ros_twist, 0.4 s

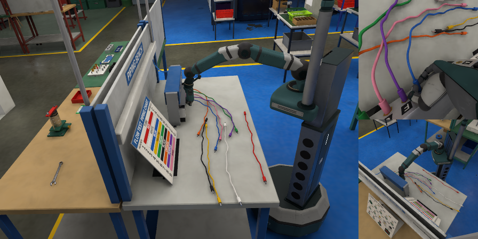R 662 341 54, 64 -20 -74, -63 42 -66, 2, tips 23 34 105, 19 58 108, 6 45 63. Base. Camera -484 1439 964, 62 -55 -55, -70 -71 -9

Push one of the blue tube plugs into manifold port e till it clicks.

twist: {linear: {x: -0.092, y: 0.015, z: 0.120}, angular: {x: 0.03, y: -0.02, z: -0.01}}
gripper: {position: 0.016}
thumb: {thumb_x: -0.011, thumb_y: -0.020, thumb_z: 0.003}
index: {index_x: -0.003, index_y: 0.027, index_z: -0.001}
middle: {middle_x: 0.000, middle_y: -0.002, middle_z: 0.016}
cmd_vel: {linear: {x: 0.000, y: 0.000}, angular: {z: 0.000}}
